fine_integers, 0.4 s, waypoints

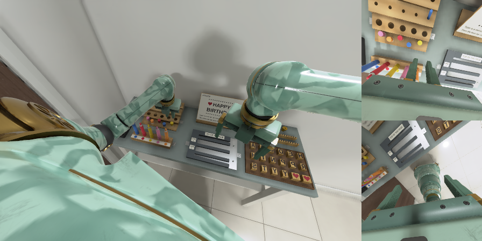R 348 25 1130, 0 0 -100, 0 -100 0, 110. L 427 353 957, 15 6 -99, 35 -94 0, 22. Base. Camera 93 44 1488, 50 36 -79, 59 -81 0
34762,2540,113017,31413,1,17,11000,42697,35295,95690,-30533,-5562,-2503,2155,0,0,0

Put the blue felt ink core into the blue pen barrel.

34769,2552,113010,31417,2,12,11000,54737,40066,92457,-30476,-5556,-2672,2155,8,3,-3
